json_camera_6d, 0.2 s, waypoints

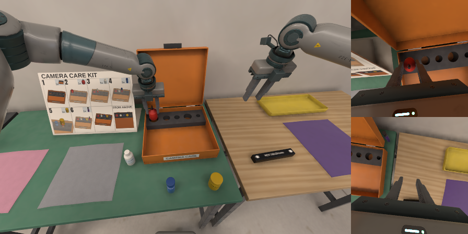R 326 -85 596, -2 57 82, 99 -7 7, 47. L -116 -31 709, -2 57 82, 99 -7 8, 41. Base. Head 0 44. Camera 560, 0 -72 -69
{"right": {"position": [0.326, -0.085, 0.596], "rotation": [-0.100, -0.821, 0.562, 0.995, -0.072, 0.072], "gripper": 0.047}, "left": {"position": [-0.116, -0.031, 0.709], "rotation": [-0.104, -0.817, 0.567, 0.994, -0.074, 0.076], "gripper": 0.041}, "base": [0.000, 0.000, 0.000], "head": [-0.001, 0.760]}

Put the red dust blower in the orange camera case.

{"right": {"position": [0.327, -0.085, 0.596], "rotation": [-0.104, -0.819, 0.564, 0.994, -0.074, 0.075], "gripper": 0.046}, "left": {"position": [-0.116, -0.010, 0.729], "rotation": [-0.107, -0.815, 0.569, 0.994, -0.080, 0.073], "gripper": 0.040}, "base": [0.001, 0.000, 0.000], "head": [-0.003, 0.758]}
